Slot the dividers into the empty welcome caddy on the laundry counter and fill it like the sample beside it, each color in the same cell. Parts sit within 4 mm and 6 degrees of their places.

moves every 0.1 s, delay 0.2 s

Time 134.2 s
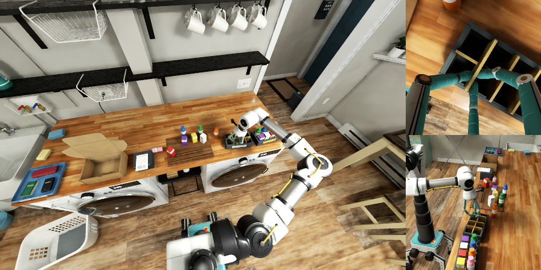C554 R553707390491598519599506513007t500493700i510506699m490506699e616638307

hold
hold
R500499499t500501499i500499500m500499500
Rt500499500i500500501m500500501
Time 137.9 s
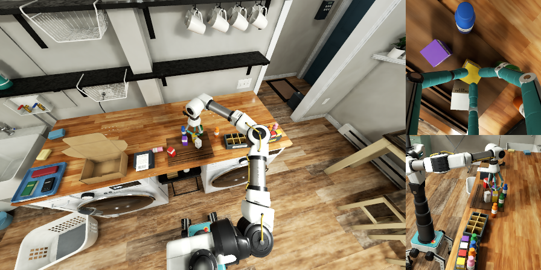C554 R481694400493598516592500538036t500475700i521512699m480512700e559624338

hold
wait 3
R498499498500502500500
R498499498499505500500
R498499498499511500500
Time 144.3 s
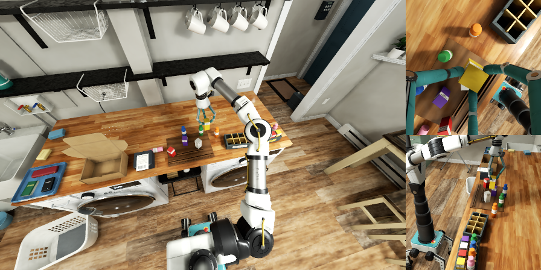C554 R508663398515599503525499403036t500477698i522512699m478511699e560607331

R572521493499504500500
R572521493499505500500
R572521493499505500500e553514482
R572521493500505500500e551515480
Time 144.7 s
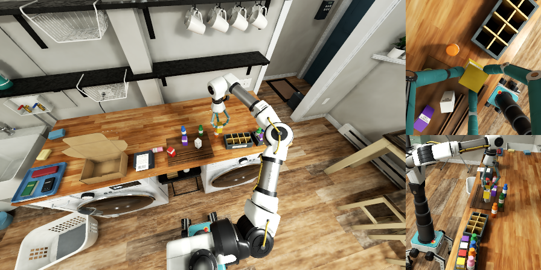C554 R533671397514599501520498402036t500477698i522512699m478511699e578611327

R572521493500504500500e548515479
R572522493499504500500
R570521494499504500500
R568520494499504500500
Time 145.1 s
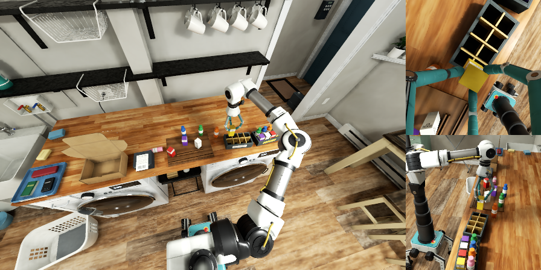C554 R552676395514599500516498401036t500477698i522512699m478511699e593615320

R561518495500504499500
R552515495500503499500
R540511495
R528508496500502500500
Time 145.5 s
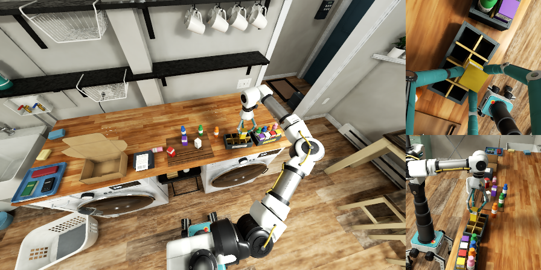C554 R572683394514599499512497401036t500477698i522512699m478511699e603620314

R517504497i484495496
hold
R503500498
hold
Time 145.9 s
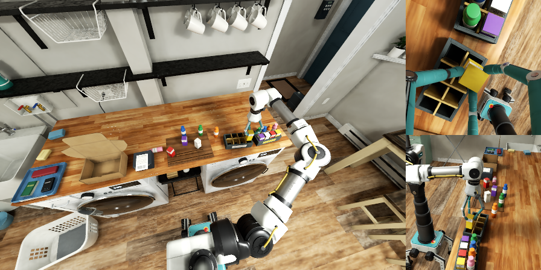C554 R581686393514599499510497401036t500477698i522512699m478511699e606622312

hold
hold
R498499499500498499500
R498501499500496499500
R498508500500495499500
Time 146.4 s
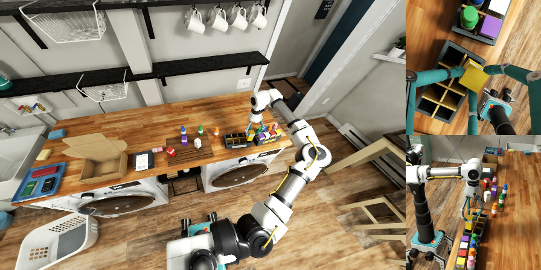C554 R582686393514599499510497401036t500477698i522513699m478511699e607622312

R498516500500496499500m516495495
R499524499500497499500e502508502
R499529499
R499531499
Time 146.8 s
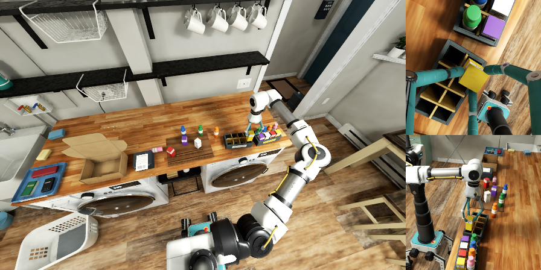C554 R581689393515599499514497401036t500478698i522513699m478512699e607624312

R499530498
R499524498
R499517499
R499510498
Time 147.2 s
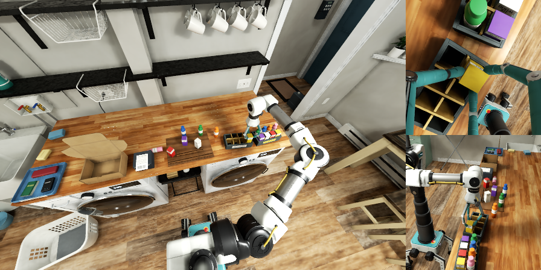C554 R582699393515599499515497401036t500478698i522513699m478512699e608627313

hold
hold
hold
hold
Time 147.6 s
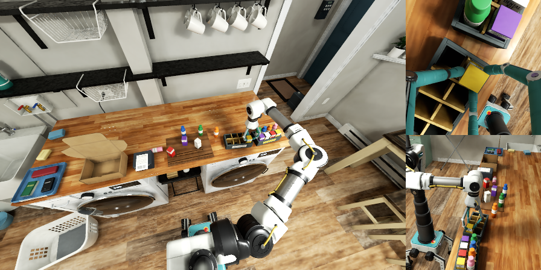C554 R582702393515599499515497401036t500478698i522513699m478512699e608628313

Rt500503499i492496498m508497498
Rt500499500i500500501m500500501
Ri501501500m499500500
Rt500498500i501501500m499501500
Rt500498500i501501499m499501499
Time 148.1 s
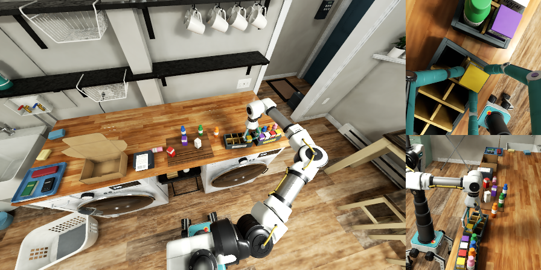C554 R582702393515599499515497401039t500477698i524513700m477513700e608628313

Rt500497500i502501500m498501500
Rt500495501i503502500m496502500
Rt500494501
Rm497502500
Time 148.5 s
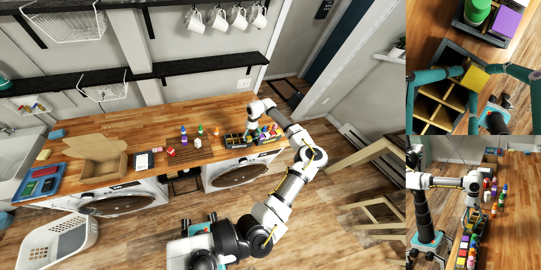C554 R582702393515599499515497401045t500473698i526515699m475514699e608628313

hold
R499494499t500499500
R499488499
R494481498500499500500
R486475496500497500500
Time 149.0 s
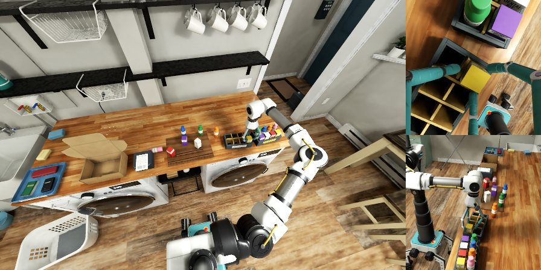C554 R582702393515599499515497401051t500469699i528516699m472516699e608627313

R471475493500494501500
R452480489500491501500e488487506
R435487487500488501500
R425492485501487501500
